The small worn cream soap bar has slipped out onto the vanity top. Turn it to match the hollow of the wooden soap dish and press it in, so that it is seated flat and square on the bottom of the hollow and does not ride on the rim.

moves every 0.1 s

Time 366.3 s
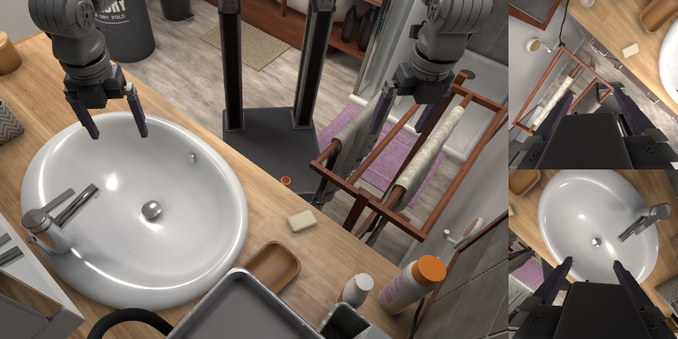C555 R435627357500600500400500494080e443564381 L568627362500600500400500494080e567564387

R500499501 L500499501
L492499496497498500500
L480499490493495499500
L466498483489492499500
R500499500 L457496478486490498500
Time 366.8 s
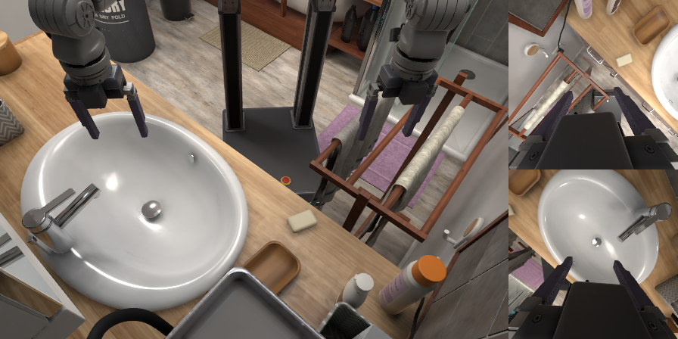C555 R435627357500600500400500494080e442564381 L559626357501600490401500486080e561564388

L453494475484488497500
L452492475483488496500
L452490475483488496500
L452488475484488496500
L458488478486490496500
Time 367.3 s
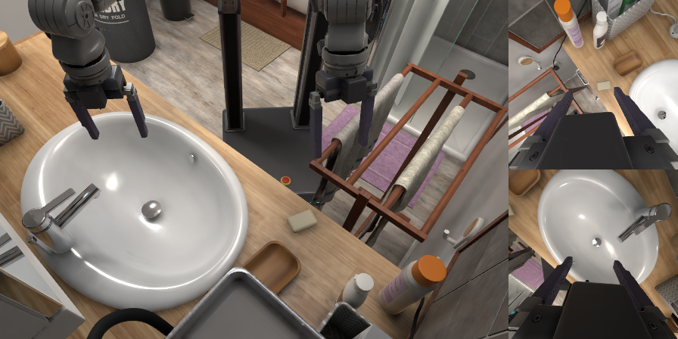C555 R435627357500600500400500494080e443564381 L536622345512593466406500467080e537564391

L468489483489492496500
L481492490493495498500
L491495496496497499500
hold
L501499500
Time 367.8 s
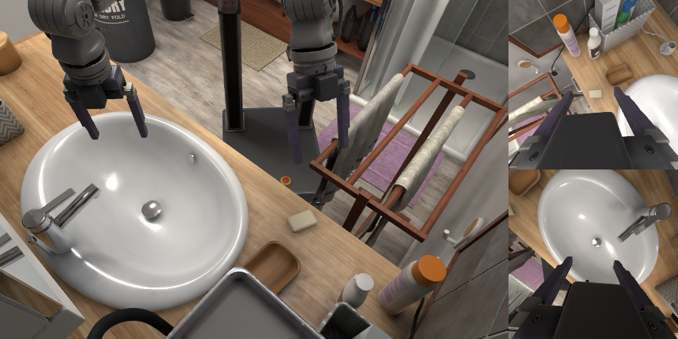C555 R435627357500600500400500494080e443564381 L528620342518589459408500461080e525564392

hold
hold
hold
L502499501
hold
hold
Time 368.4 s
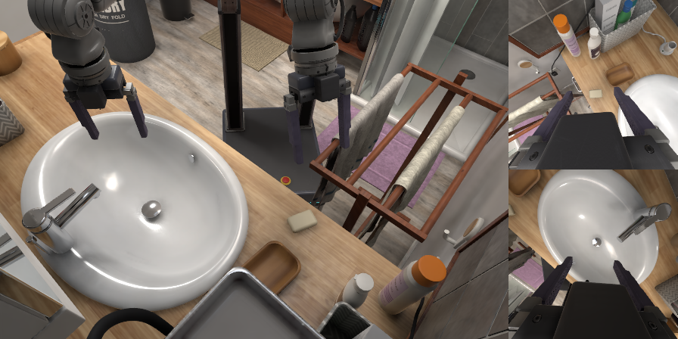C555 R435627357500600500400500494080e442564381 L529620342518589459408500461080e526564391

L501499501
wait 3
R501502501 L501502501
R501506501e500508500 L501507501e500508500
R501513501e500514500 L500513500e500514500
R500518500e500519500 L500518500e500519499
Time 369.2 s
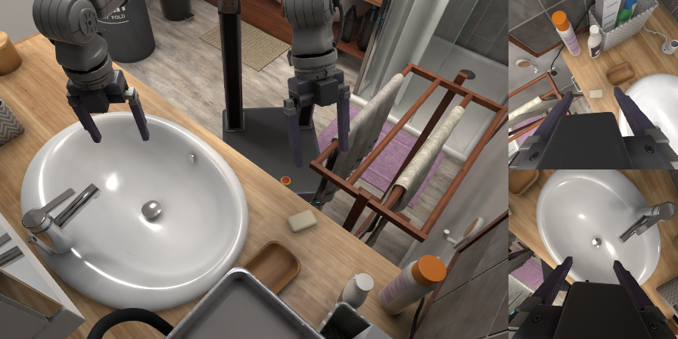C555 R435630357500600500400500494080e443566381 L529623342518589459408500461080e526566392

R500523500e500522500 L500523500e501522499
R500527500e500525500 L501528501e501525498
R501530501e500525500 L501531501e502525496
R501530501e500525500 L501530501e501525497
R501531501e500525500 L500530500e501525498
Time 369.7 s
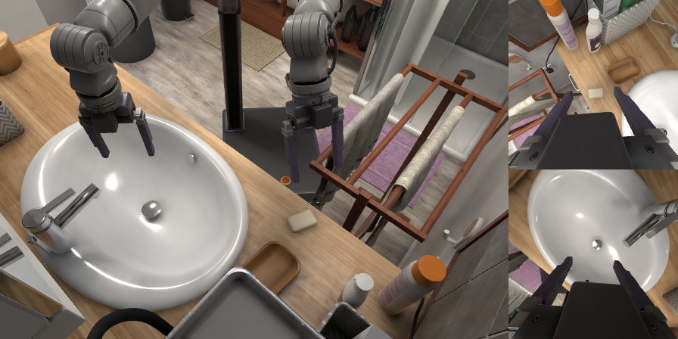C555 R435642357500600500400500494080e443578381 L529636342517590460408500461080e526578391

R501530500e500525500 L500529501e500525499
R501530500e500525500 L501528501e500525499
R500530500e500525500 L501528501e501525500
R500531501e500525500 L501530500e501525498
R500531501e500525500 L500529500e500525498
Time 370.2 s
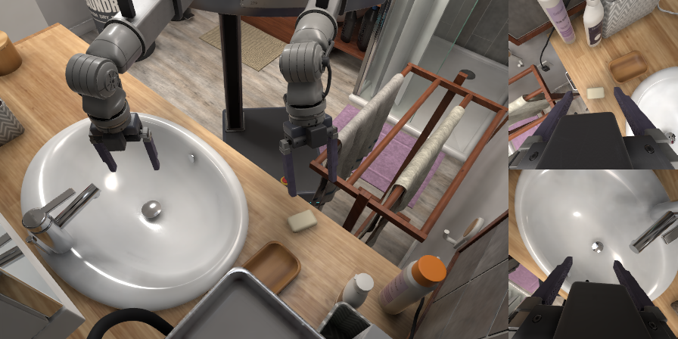C555 R435654357500600500400500494080e443591381 L529647342517590460408500461080e526591391

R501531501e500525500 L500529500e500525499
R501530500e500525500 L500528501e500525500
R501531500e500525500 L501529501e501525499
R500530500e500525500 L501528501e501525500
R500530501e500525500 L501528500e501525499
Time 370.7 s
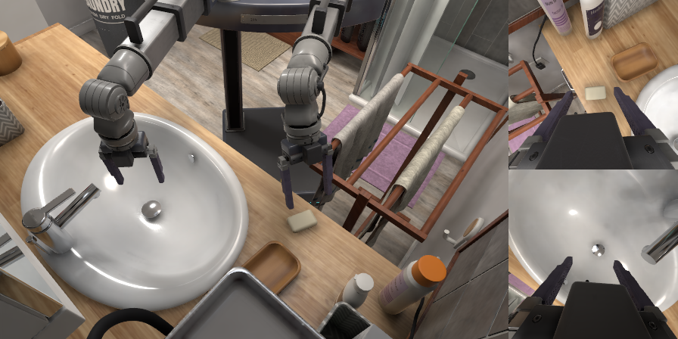C555 R435667357500600500400500494080e443603381 L529661342517590460408500461080e526603391

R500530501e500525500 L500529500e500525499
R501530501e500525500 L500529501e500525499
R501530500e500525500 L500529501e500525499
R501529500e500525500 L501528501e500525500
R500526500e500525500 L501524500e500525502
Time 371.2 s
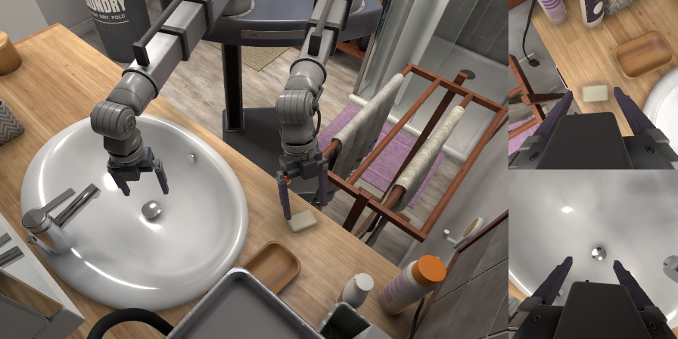C555 R435680357500600500400500494080e443616381 L529674342517590460408500461080e526616391

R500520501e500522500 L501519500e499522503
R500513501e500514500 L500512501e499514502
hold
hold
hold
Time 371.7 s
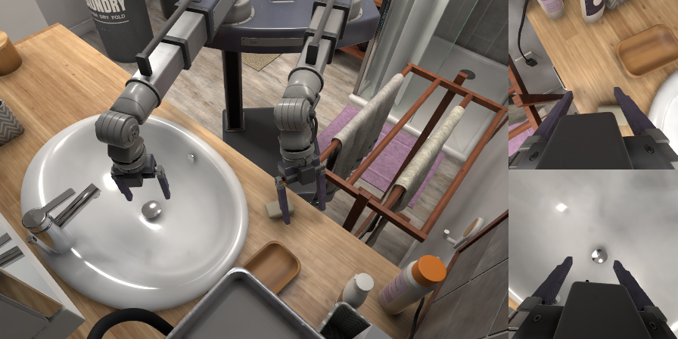C555 R435685357500600500400500494080e443622381 L529678342518589459408500461080e526622392

hold
hold
L484499510500503500500
L468499519500505500500
L458499526500506500500
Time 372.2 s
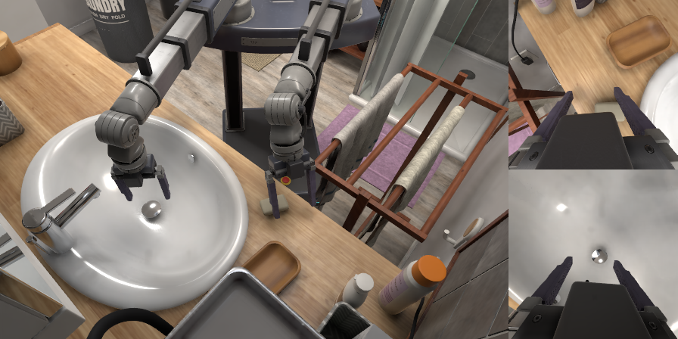C555 R435685357500600500400500494080e442622381 L521678346516589458407500465080e522622395

L460499525500506500500
L474500517
L488500508
hold
hold
hold
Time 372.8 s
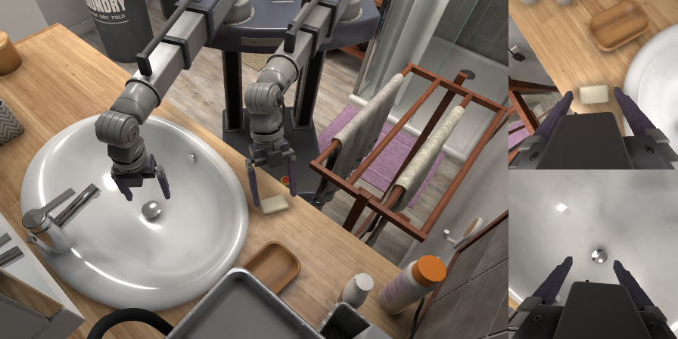C555 R435685357500600500400500494080e443622381 L512678352514589458405500469080e514622401

R501501500 L501502500
R501507500e500509500 L501508500e501509500
R501515500e500516500 L501515500e501516500
R500519500e500520500 L501520500e501520500
R500517500e500518500 L501517501e501518500
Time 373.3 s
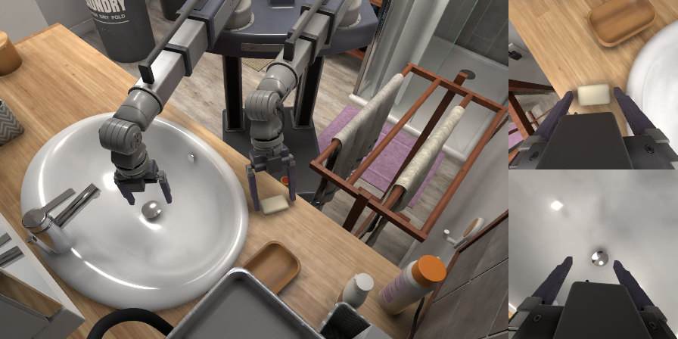C555 R435691357500600500400500494080e443627381 L512684352514589458405500469080e514627401

L501509501
R501501501
R501498501
L500499500
hold
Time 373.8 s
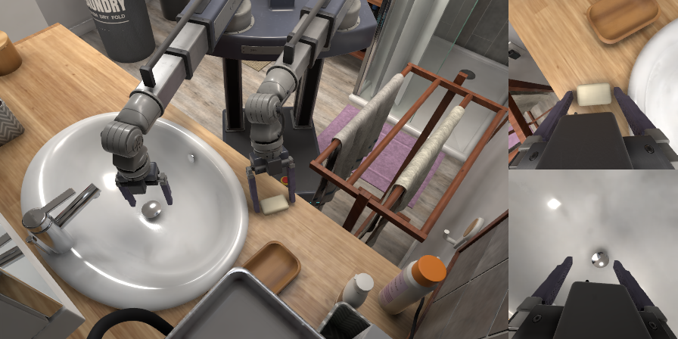C555 R435692357500600500400500494080e443629381 L512685352514589458405500469080e514629402

hold
L501500501500500500460
L501500501500500500460
L501499500500500500460
L500499500
hold
L500499501500500501460
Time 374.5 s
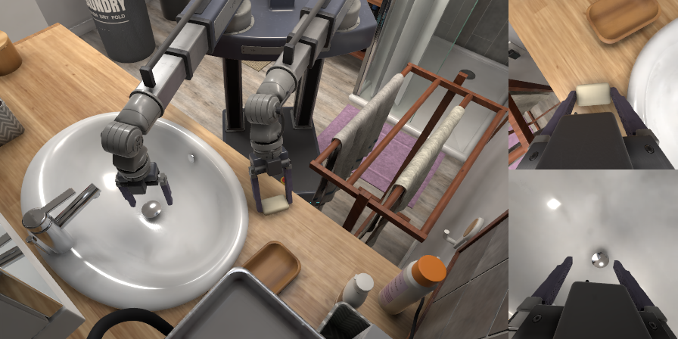C555 R435692357500600500400500494080e443629381 L512686352514590458405500469065e514629401

L501499500500500501490
L501499500500500500490
L501499500500500500490
hold
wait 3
R501496500 L500497501
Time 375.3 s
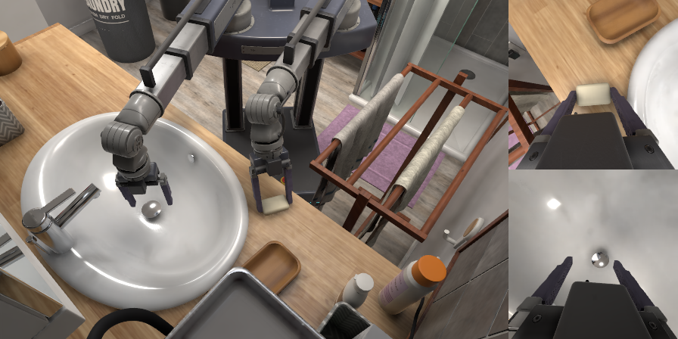C555 R435692357500600500400500494080e443629381 L512685352514589458405500469065e514629401

R501490500e500491500 L500490501e500491500
R500481500e500483500 L501481500e500483500
R500474501e500477500 L501475500e500477500
R500474501e500475501 L501474500e500475499
R501479501e500481501 L500480501e500481500
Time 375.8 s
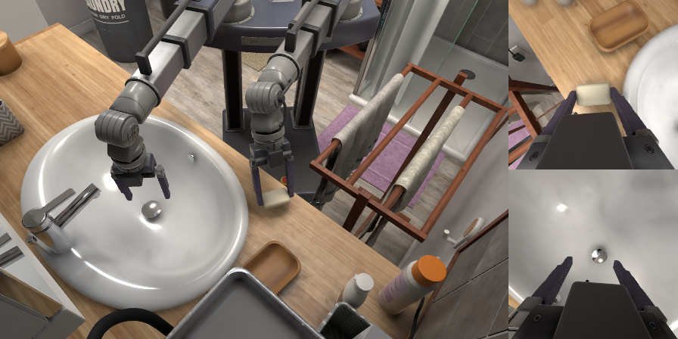C555 R435683357500600500400500494080e443621381 L512676352514590458405500469065e515621401

L500489501
hold
hold
L501499500
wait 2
L500499487500496500500
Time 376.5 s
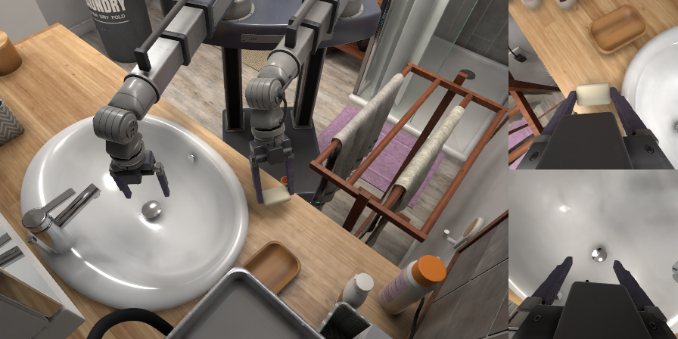C555 R435682357500600500400500494080e443619381 L512675352514589457405500469065e515619402

L498499472500492500500
L496499457501488500500
L496499451500486500500
L496498448500485500500
L496498449500485500500
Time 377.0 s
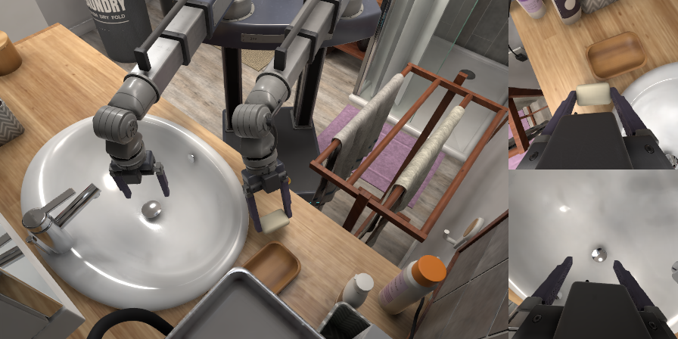C555 R435682357500600500400500494080e443619381 L510675333521590461413500451065e507619380

L496499448500485500500
L496498450499486500500
L497498459499488500500
L498498470499491500500
L500499484500495500500
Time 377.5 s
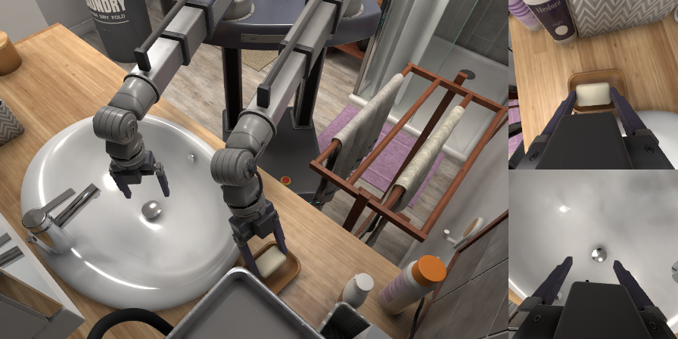C555 R435682357500600500400500494080e443619381 L508675311529589466425500434065e500619356

L500499494
hold
hold
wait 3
L500498501
hold
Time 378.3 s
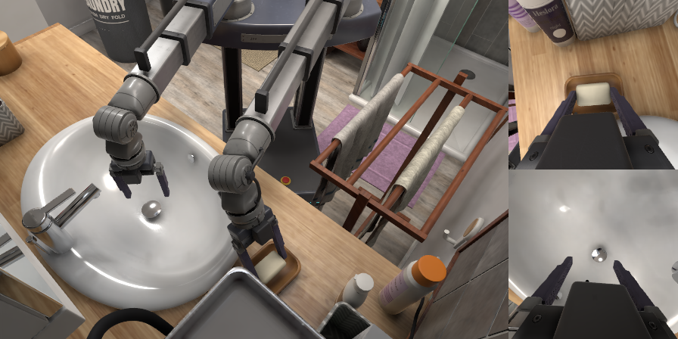C555 R435682357500600500400500494080e443619381 L508675310530590467426500433065e499619354

hold
hold
R500501500 L500501501
R500508500e500509500 L500508501e500509499
R500516501e500517500 L500516500e500517499
R501522501e500523501 L501522500e500523499
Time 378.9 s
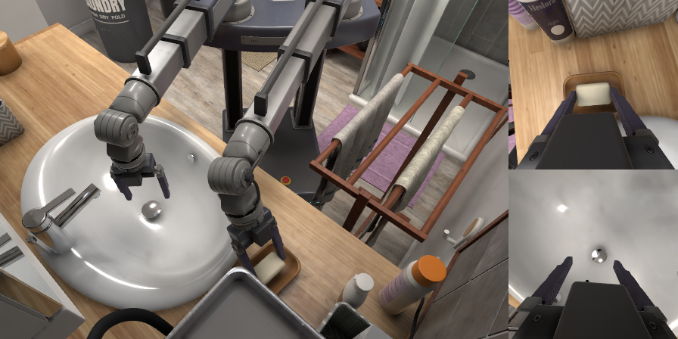C555 R435685357500600500400500494080e443622381 L508678310530590467426500433065e499622354

R501521501e500522500 L501521500e500522499
R501514500e500515500 L501514501e500515500
hold
hold
hold
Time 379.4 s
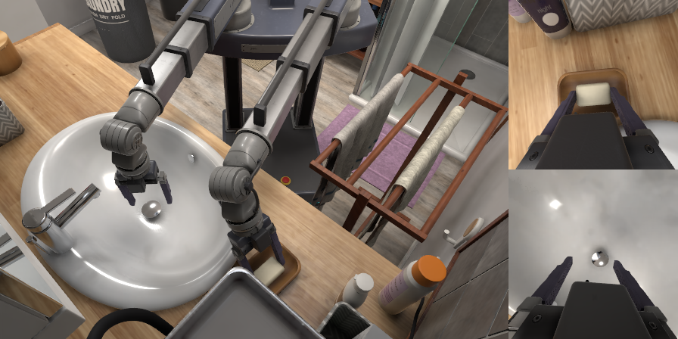C555 R435691357500600500400500494080e443628381 L508684310531589466426500433065e499628354

L501501501501500501510
L501501501501500501508
hold
hold
hold
hold
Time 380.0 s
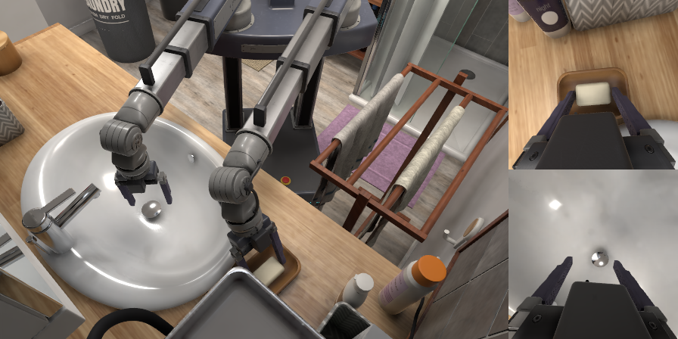C555 R435691357500600500400500494080e443628381 L507684310530589467426500433072e499628354

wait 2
R501497500 L501498501
R501492500e500493501 L501493501e500493499
R501484501e500485501 L501484500e500485499
R500475501e500479501 L501475500e499479500
R500468501e500475500 L501468501e498475502
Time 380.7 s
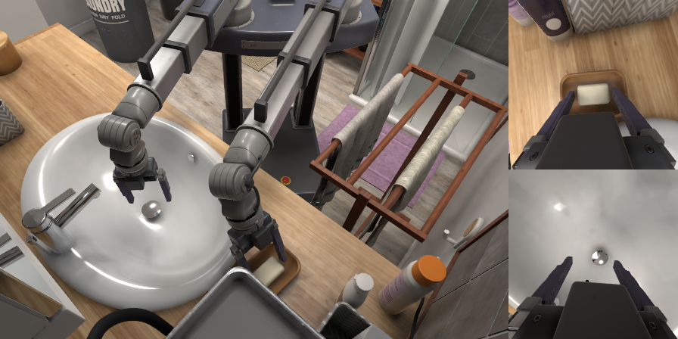C555 R435686357500600500400500494080e443623381 L508680310530589467426500433073e499623354

R500467501e500474500 L501467501e497474503
R501466501e500475500 L500467501e497475502
R501467501e500475500 L500469500e499475500
R501467500e500475500 L501469501e499475500
R501467500e500475500 L501470501e500475500
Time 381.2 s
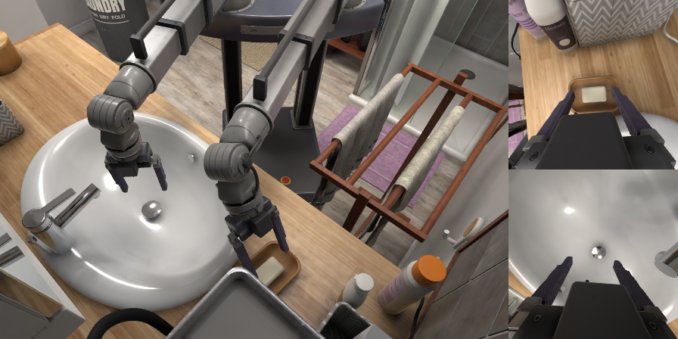C555 R435673357500600500400500494080e443611381 L508666310531589466426500433073e498611354

R501471500e500475500 L501473501e501475498
R500478501e500480500 L501481500e502480496
L501490500
hold
hold
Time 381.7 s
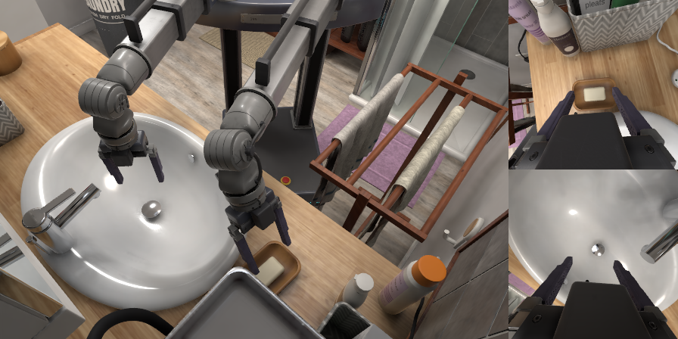C555 R435666357500600500400500494080e442603381 L508659310530590467426500433073e499603354

hold
hold
hold
hold
hold
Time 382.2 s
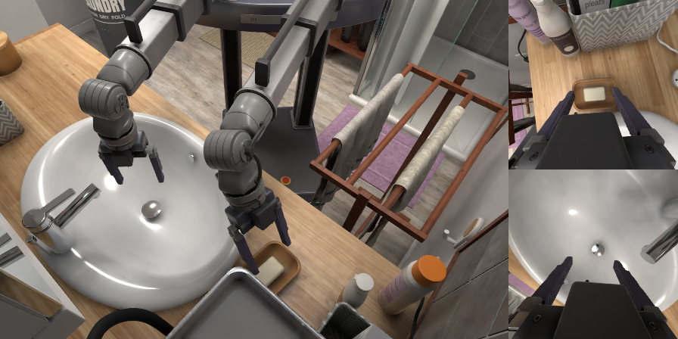C555 R435666357500600500400500494080e442603381 L508659310530590467426500433073e499603354

hold
hold
hold
hold
hold
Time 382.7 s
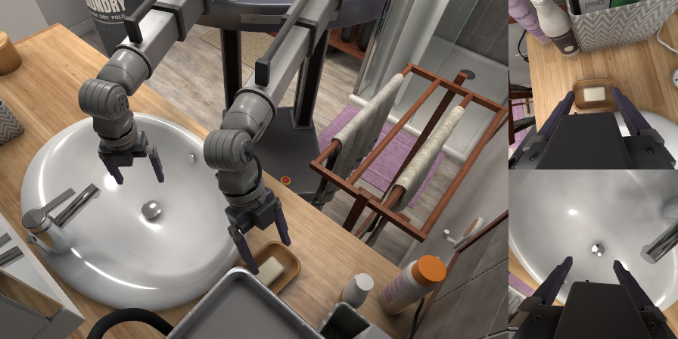C555 R435666357500600500400500494080e442603381 L508659310530590467426500433073e499603354

done
